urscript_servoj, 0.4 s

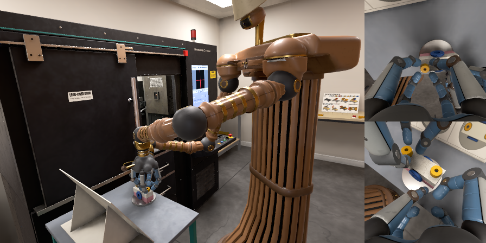R joints 53 16 -57 97 55 -84 73, 668 -111 887, 22 68 -70, 52 -69 -50, 15, tips 0 0 179, 35 0 132, 0 34 132, -34 0 132. L joints 20 81 -107 92 80 -74 -123, 656 -13 947, 0 0 -100, 96 -29 0, 38, tips 0 28 179, 28 0 179, 0 -29 179, -28 0 178. Torso joints 461. Base. Camera 665 937 1492, -22 -95 -22, -97 23 -5
servoj([0.9288, 0.2800, -0.9908, 1.6953, 0.9528, -1.4748, 1.2709]) # right
rq_move(236) # right
set_thumb([0.000, 0.000, 0.179]) # right
set_index([0.035, 0.000, 0.132]) # right
set_middle([0.000, 0.034, 0.132]) # right
set_ring([-0.034, 0.000, 0.132]) # right
servoj([0.3559, 1.4057, -1.8599, 1.6032, 1.3879, -1.2897, -2.1395]) # left
rq_move(206) # left
set_thumb([0.000, 0.028, 0.179]) # left
set_index([0.028, 0.000, 0.179]) # left
set_middle([0.000, -0.029, 0.179]) # left
set_ring([-0.028, 0.000, 0.178]) # left
set_torso([0.461])
set_base([0.000, 0.000, 0.0000])

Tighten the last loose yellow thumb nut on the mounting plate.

servoj([0.9256, 0.2805, -0.9933, 1.6914, 0.9470, -1.4731, 1.2730]) # right
rq_move(237) # right
set_thumb([0.000, 0.001, 0.178]) # right
set_ring([-0.034, 0.000, 0.133]) # right
servoj([0.3701, 1.3609, -1.8122, 1.6054, 1.3461, -1.3388, -1.3922]) # left
rq_move(205) # left
set_thumb([0.000, 0.029, 0.179]) # left
set_index([0.029, 0.000, 0.179]) # left
set_torso([0.459])
set_base([0.000, 0.000, -0.0001])
